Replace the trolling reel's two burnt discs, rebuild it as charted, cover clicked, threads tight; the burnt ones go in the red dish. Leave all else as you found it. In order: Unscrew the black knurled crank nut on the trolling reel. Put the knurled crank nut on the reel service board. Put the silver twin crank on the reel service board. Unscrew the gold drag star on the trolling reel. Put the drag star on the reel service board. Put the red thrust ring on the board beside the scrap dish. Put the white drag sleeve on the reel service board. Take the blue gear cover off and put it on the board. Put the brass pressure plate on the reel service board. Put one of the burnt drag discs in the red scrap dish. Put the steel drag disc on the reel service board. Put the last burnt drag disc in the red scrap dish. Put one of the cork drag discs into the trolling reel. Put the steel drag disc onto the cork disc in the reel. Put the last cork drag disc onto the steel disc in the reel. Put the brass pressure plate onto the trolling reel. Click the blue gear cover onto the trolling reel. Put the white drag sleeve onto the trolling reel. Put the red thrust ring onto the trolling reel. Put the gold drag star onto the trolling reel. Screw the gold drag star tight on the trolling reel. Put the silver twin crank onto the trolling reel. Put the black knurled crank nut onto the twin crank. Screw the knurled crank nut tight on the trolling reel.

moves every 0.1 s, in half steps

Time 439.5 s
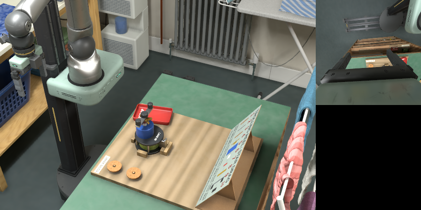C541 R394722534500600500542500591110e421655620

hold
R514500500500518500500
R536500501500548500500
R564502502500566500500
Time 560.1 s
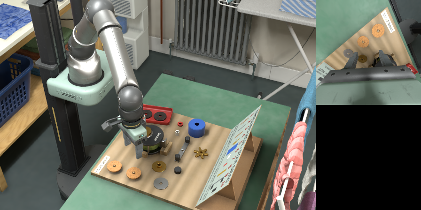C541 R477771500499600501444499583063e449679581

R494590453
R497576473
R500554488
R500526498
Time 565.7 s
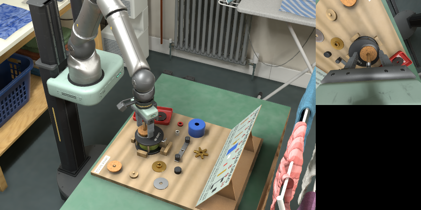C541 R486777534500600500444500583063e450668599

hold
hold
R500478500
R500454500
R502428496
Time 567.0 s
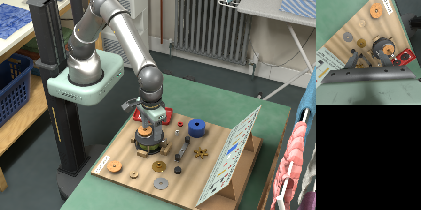C541 R493759509499600501444499583063e454677587

R521568428
R519572432
R518576436
R518578440
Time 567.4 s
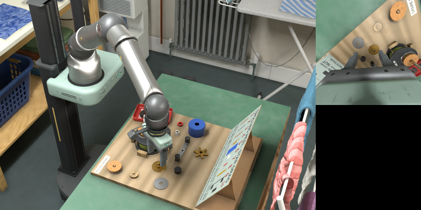C541 R498775494499600501444499583063e460693572

R515576447
R511560463
R507542479
R503522490
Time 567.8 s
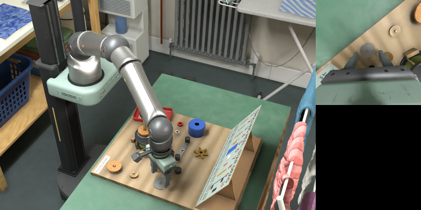C541 R500788486499600501444499583063e462707564

hold
hold
hold
hold
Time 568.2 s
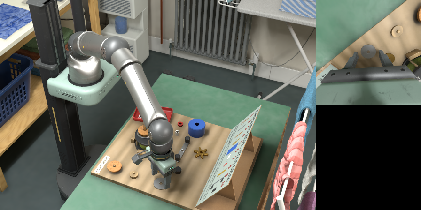C541 R500789485500600500444500583063e462708564

R502514500
R502528500
R502524500
R500510500
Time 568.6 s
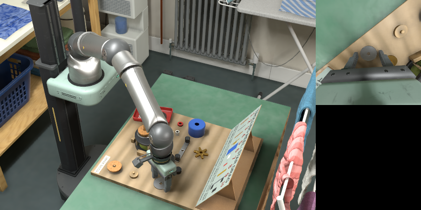C541 R501793485500600500444500583063e463709563

hold
hold
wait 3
R500500500500500498484
hold
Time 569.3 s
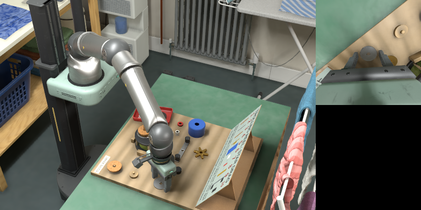C541 R501794485500600500444500583063e463709563

R500500500
hold
R500486502e507492507
R499464504
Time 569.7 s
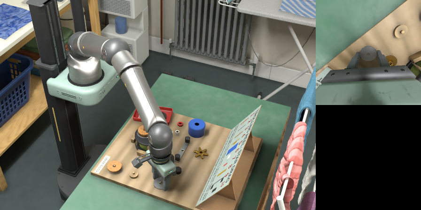C541 R501793485500600500444500583051e463708564

R496438516
R487418535
R483410554
R481416568
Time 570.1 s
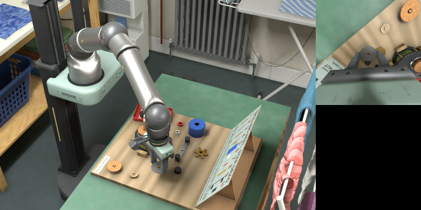C541 R498776493501600500444501583051e460694572

R480426576
R475432581
R475438585
R474442589
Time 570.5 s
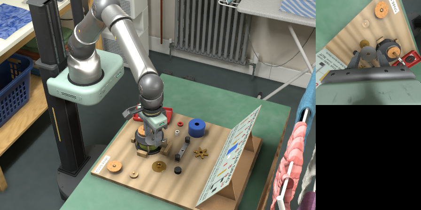C541 R493761510501600500444501583051e454676588

R472450593
R471460595
R475480581
R482502558
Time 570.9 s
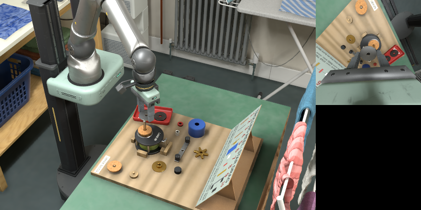C541 R487752530501600500444501583051e445663604

R492512531
R498506512
hold
hold
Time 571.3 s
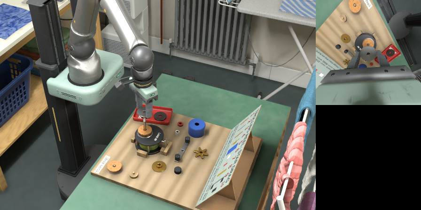C541 R486754534500600500444500583051e443662607

hold
hold
R498512498
R498522498
R500526500
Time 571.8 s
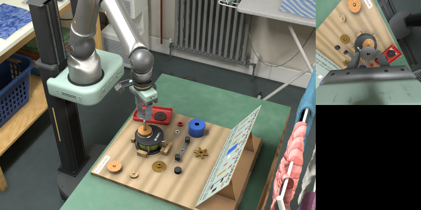C541 R486757534500600500444500583051e444663606

R500524500
R500526500
R500530500
R500542500500500502500
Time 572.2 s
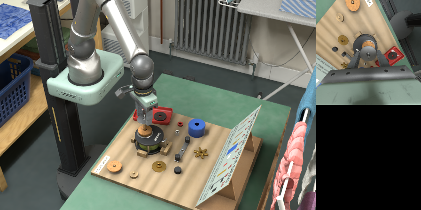C541 R486764534500600500444500583051e445664604

R500552500
R500552500
R500546500
R500530500
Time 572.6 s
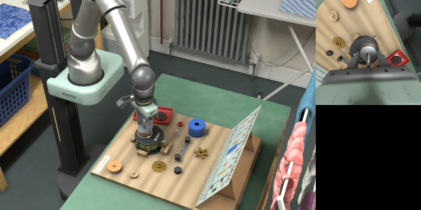C541 R486775534499600500444499583051e448666600

R500514500500500500512
R500504500
hold
hold
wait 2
